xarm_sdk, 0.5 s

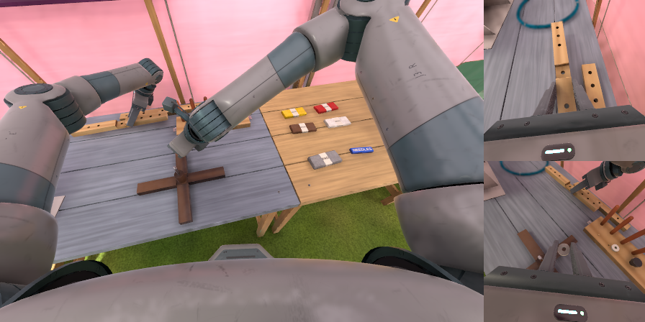R 495 195 143, 38 55 -74, 82 -57 0, 30. L 728 479 51, -15 64 -76, 97 23 0, 40. Base. Camera 128 -1 582, 56 -2 -83, -4 -100 0
right.set_servo_cartesian([495.1, 195.0, 142.9, 179.8, -42.1, 55.6])
right.set_gripper_position(202)
left.set_servo_cartesian([728.2, 479.0, 51.1, -180.0, -40.9, 103.4])
left.set_gripper_position(263)
base.move(0.0, 0.0, 0.0)

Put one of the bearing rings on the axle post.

right.set_servo_cartesian([437.3, 209.3, 139.2, 179.7, -42.2, 55.7])
right.set_gripper_position(0)
left.set_servo_cartesian([728.0, 479.0, 51.8, -180.0, -41.1, 103.5])
left.set_gripper_position(196)
